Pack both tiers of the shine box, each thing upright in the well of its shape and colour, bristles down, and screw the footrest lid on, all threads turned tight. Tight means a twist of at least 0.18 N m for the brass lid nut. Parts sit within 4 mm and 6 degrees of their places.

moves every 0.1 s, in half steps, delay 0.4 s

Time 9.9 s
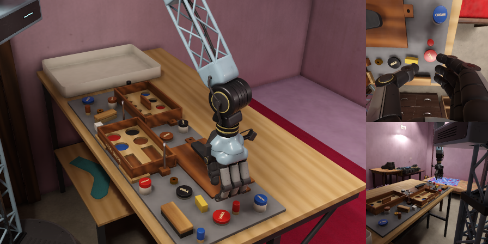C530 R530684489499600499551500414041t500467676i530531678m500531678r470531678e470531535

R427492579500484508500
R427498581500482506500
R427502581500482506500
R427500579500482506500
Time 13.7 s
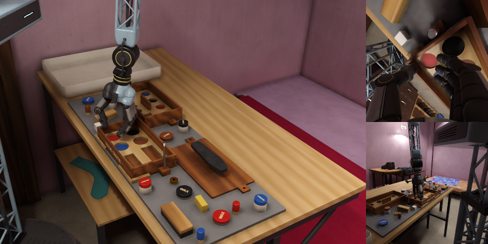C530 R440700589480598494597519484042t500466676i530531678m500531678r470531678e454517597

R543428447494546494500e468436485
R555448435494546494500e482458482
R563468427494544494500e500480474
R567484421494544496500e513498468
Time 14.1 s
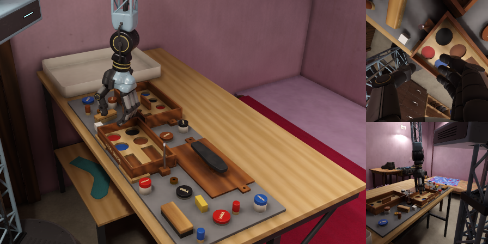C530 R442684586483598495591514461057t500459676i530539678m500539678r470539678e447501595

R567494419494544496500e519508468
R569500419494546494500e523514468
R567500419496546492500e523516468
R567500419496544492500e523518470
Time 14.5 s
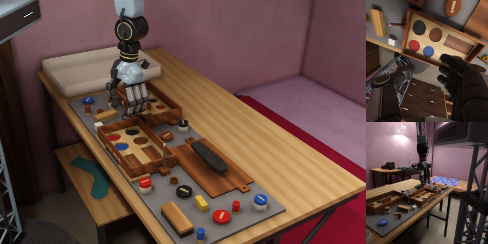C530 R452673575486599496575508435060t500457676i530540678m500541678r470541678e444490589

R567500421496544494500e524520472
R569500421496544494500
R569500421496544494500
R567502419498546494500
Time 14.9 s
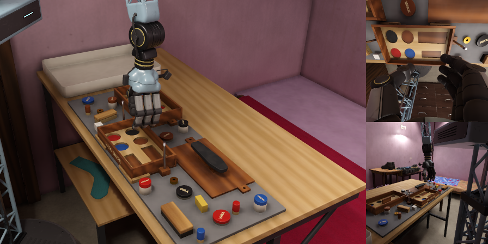C530 R469671555489599497545503410060t500457676i530541678m500541678r470541678e449493581

R567506421498546492500
R565520421498544494500
R561534427498544494500
R553554437498544494500e535570469
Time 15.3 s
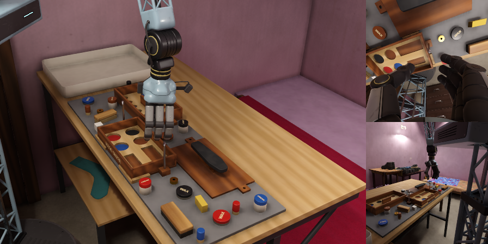C530 R484671537492600498512499401060t500457676i530541678m500541678r470541678e454499575

R543570449500544494500e535580469
R527576468500538494500
R514570482500532494500
R504554492500524494500
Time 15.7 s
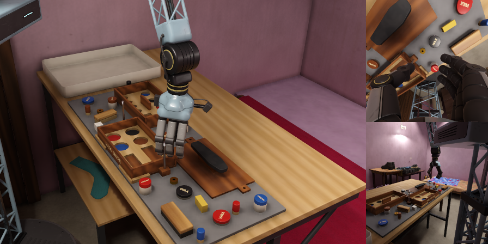C530 R498676520495600499477498403060t500457676i530541678m500541678r470541678e461509568

R502538500500518496500
R500520500
hold
hold
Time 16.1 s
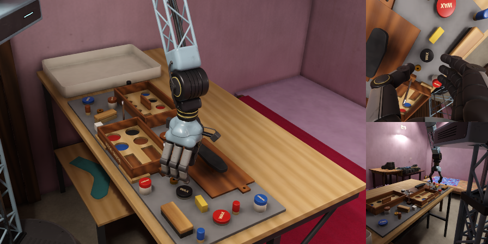C530 R505691512498600500449499414060t500457676i530541678m500541678r470541678e467525562

hold
hold
R498522500
R498542500
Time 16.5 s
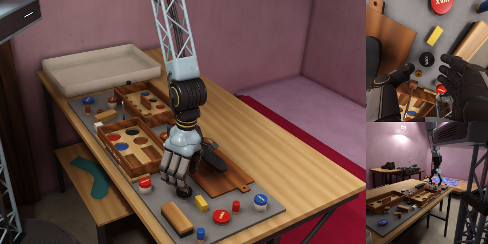C530 R505696512499600500442500418060t500457676i530541678m500541678r470541678e469529561

R498552500
R500546500e508540494
R498538500
R500528500
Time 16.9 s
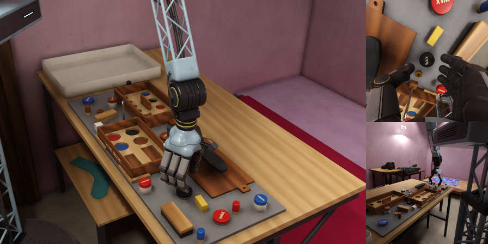C530 R505698512500600500443500418060t500457676i530541678m500541678r470541678e469530560

R500514500
hold
hold
hold
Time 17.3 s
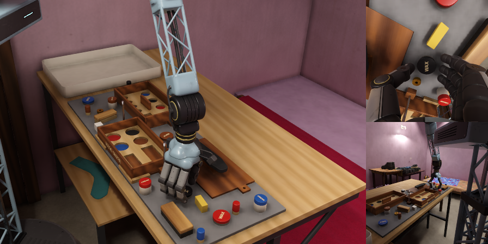C530 R505708512499600500443500418060t500457676i530541678m500541678r470541678e471539559

Rt500502500i500498500m500498500r500498500
Rt500505500i500495500m500495500r500495500
hold
Rt500505500i500495500m500495500r500495500
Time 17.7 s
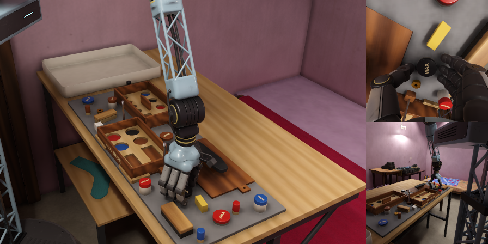C530 R505710512500600500443500418060t500457676i530541678m500541678r470541678e471540558

Rt500505500i500495500m500495500r500495500
Rt500502500i500499500m500499500r500499500
Rt500509498i500496499m500495499r500495499
Rt500517495i500492498m500491498r500492498
R500496500t500519495i500491498m500489498r500491498
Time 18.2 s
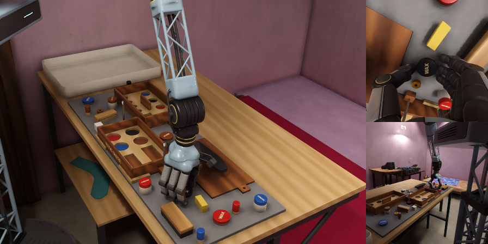C530 R505710512500600500443500418052t500461676i530536678m500536678r470536678e471540558

R500476500t500514496i500494499r500494499
R498450500500500498500t500510498i500496500r500496500
R496422504502496498500t500505499i500500501m500487497r500500501
R492406510504494498500t500502500i500502501m500489498r500502501e478412510
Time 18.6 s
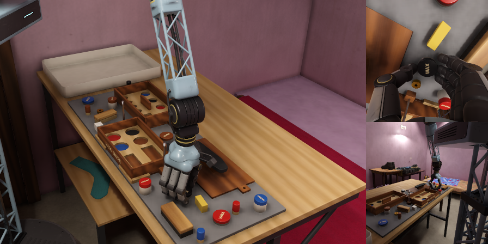C530 R505710512500600500443500418046t500466675i530531677m500535678r470531677e471540558

R488400522504494498500t500501500i500503501m500490498r500504501e472406518
R481404534504494498500t500501500i500504500m500491498e466404523
R471416551502494498500t500501500i500503500m500492498r500503500
R461432565504494498500t500501500m500493499
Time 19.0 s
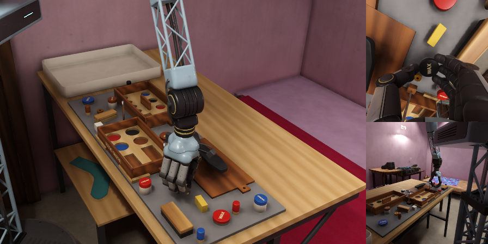C530 R504700513501600501444501417046t500470675i530525677m500538679r470525677e469530558

R453454577504494498500t500501500i500502501m500494499r500502500
R449474583504494498500
R447488589504494498500
R448496591504494498500e480466508
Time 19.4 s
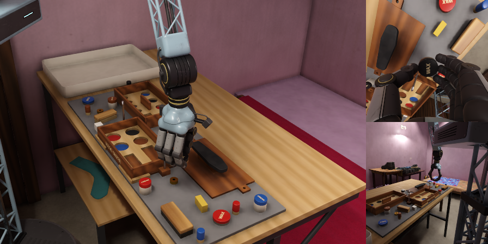C530 R500679520504600503448505415047t500467676i530529677m500536678r470528678e462510562

R445500589504494498500e484472502
R447500587504492498500e486476494
R451500581504494496500e486482508
R455500575504496496500
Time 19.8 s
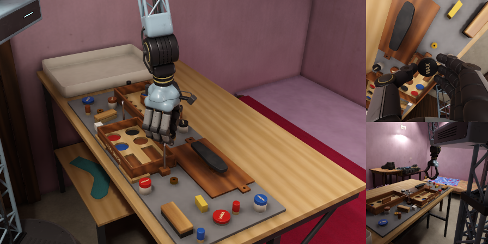C530 R491672535506600505451508413047t500465676i530531678m500536678r470530677e455496565

R453500575502494498500
R453500579502494498500e474500588
R453502579504494496500e468506597
R453508577504494496500
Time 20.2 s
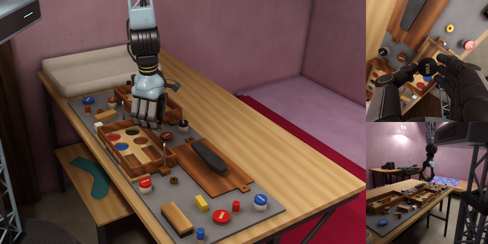C530 R479672557508599508456511411047t500465676i530531678m500535678r470530677e452491566

R453516579502494496500
R455532577502494496500
R457552573502494496500
R465572557502494496500
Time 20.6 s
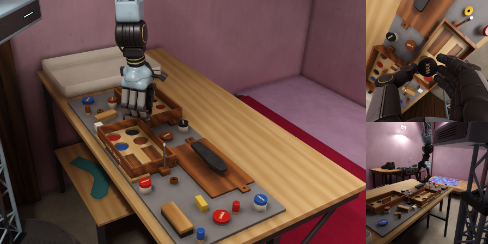C530 R470672572510599510460513410047t500465676i530531678m500535678r470530677e446491585

R475582540502494496500
R486580522502496496500
R494568508502496496500
R498550502
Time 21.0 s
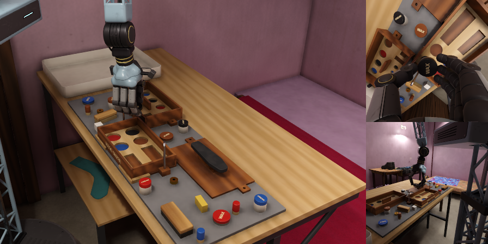C530 R458680591512598513465517408047t500465676i530531678m500535678r470530677e438500608

R498534500
R500516500
R500504498
hold
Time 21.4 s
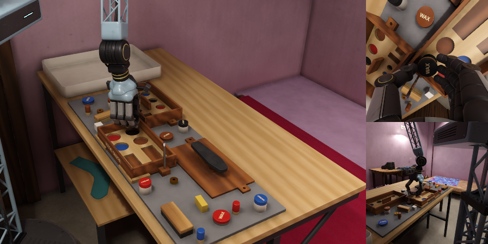C530 R455695597514598514468518407047t500465676i530531678m500535678r470530677e437519623

hold
hold
hold
hold
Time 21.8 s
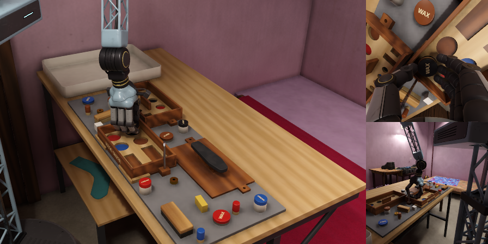C530 R455701597514598515469519407047t500465676i530531678m500535678r470530677e437525625

R496504502
R494508502
R496508502
R498508500
R498512498
R498514498
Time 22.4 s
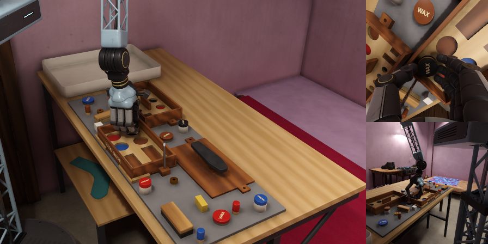C530 R454702597514598515469519407047t500465676i530531678m500535678r470530677e437525625

R500508500
hold
Rt500503499i500499499m500494499
hold
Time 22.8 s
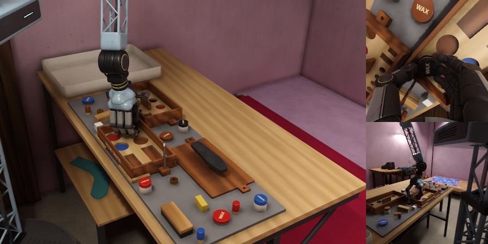C530 R454704597514598515469519407047t500465676i530531678m500535678r470530677e437527626

Ri500499500
Rt500504499m500493499r500500501
Rt500505499
Ri500499500r500499500
Rt500503499m500495499
Rt500501500i500500499m500498500r500500499
Rt500499500i500501500m500501500r500501500
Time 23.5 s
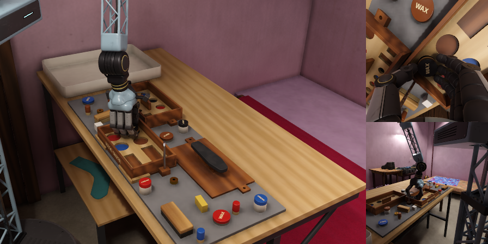C530 R454705597514598515469519407047t500465676i530530678m500535678r470530677e438528626

Ri500502500r500502500
Rt500498500m500501500
Ri500502500m500502500r500502500
Rt500496500i500504500m500504500r500505500
Rt500493500i500505500m500506500r500507501
Rt500493500m500507500r500507501
Rt500492500r500507501
Rt500492500m500505500
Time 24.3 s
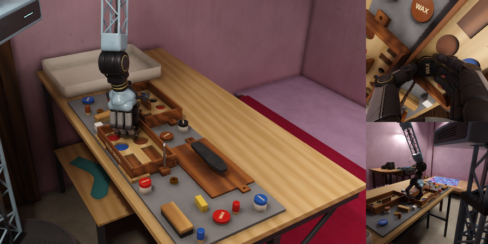C530 R454705597514598515469519407048t500464676i530531678m500536678r470530677e437528626

Rr500506501
R498498502r500506501
R498480502t500492501m500503501
R500456502500496498500m500500501
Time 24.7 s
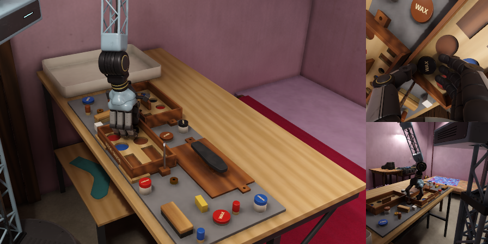C530 R454705597514598515469519407055t500462676i530536678m500540678r470534677e438528626

R504426498498492498500m500497500r500498500
R510406488496490500500t500498501i500501500m500495500
R518402472496488502500t500503500i500502500m500495499r500498500
R529408456496486502500t500505500
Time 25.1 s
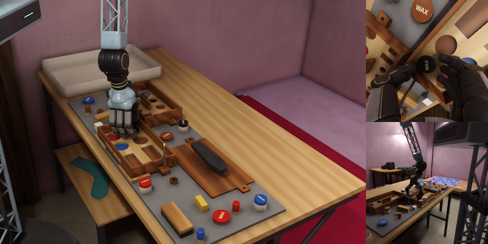C530 R454702597514598515469519407063t500459675i530536678m500544678r470539678e437526625

R543424439496486502500
R553444423496486502500m500499500
R561468413496488502500
R563486411496488502500
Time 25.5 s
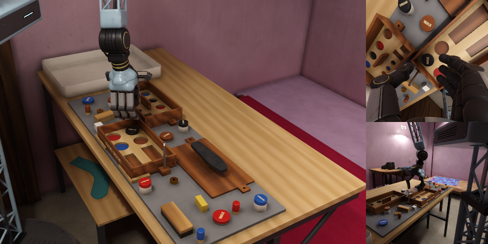C530 R457682593514598513477516404061t500455676i530537678m500539678r470538678e434507619

R562496409496486502500
R562498409496486502500
R562498407494488502500
R563500409494488502500
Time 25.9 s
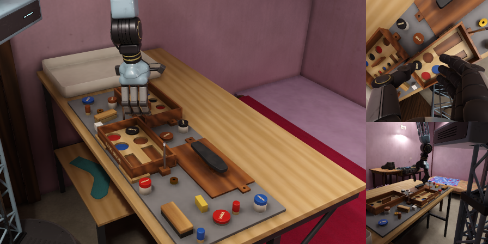C530 R468672576512599511487513402057t500459676i530538678m500538678r470538678e440493599

R563500411496486502500
R562500411496486502500e526530474
R562498409496488500500e526534480
R563500411496488500500
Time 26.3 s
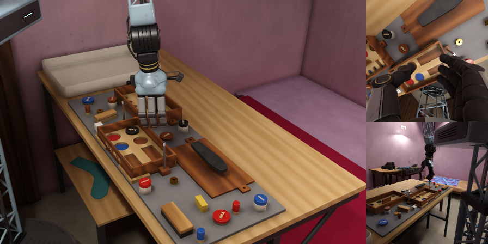C530 R483671556509599509497509400056t500459676i530538678m500538678r470538678e449493581

R564500409496486502500
R562500407496486502500
R562500409496488500500
R562500411496488500500e525544466
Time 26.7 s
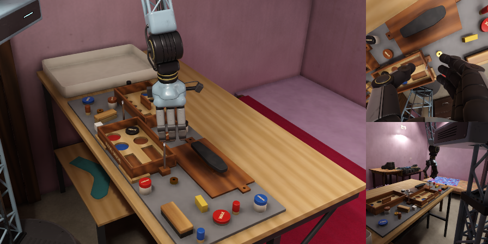C530 R496671536507599507507507400056t500459676i530538678m500538678r470538678e455500574

R562502409496486500500e525550464
R563504411496486500500
R562514411496488502500
R561528413496488502500
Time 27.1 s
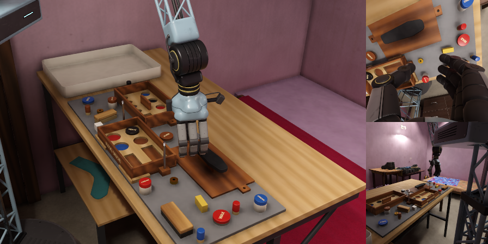C530 R509671519505600506516505401056t500459676i530538678m500538678r470538678e461508566

R553550425496486500500
R543568437496486500500
R527578458496488500500e517586464
R516576478498490498500e512574478
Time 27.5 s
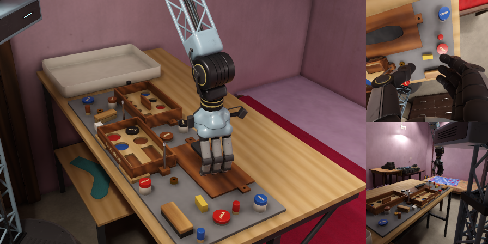C530 R522672499502600503526503403056t500459676i530538678m500538678r470538678e467521556

R508562492498494498500e506554490
R502542498498496498500
R500522500
hold
